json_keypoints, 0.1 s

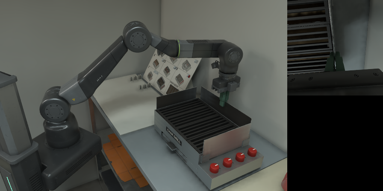R 483 -567 1034, 1 -1 -100, 86 -50 2, 3. Base. Camera -492 -814 1603, 72 49 -48, 55 -83 -2
{"arm": {"points": [481.6, -566.2, 1153.8, 473.5, -561.2, 1033.6, 493.2, -572.6, 1034.0]}, "base": [0.0, 0.0, 0.000]}

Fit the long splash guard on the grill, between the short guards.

{"arm": {"points": [479.9, -564.6, 1145.5, 474.0, -561.1, 1025.3, 491.3, -571.1, 1025.8]}, "base": [-0.1, -0.1, -0.001]}
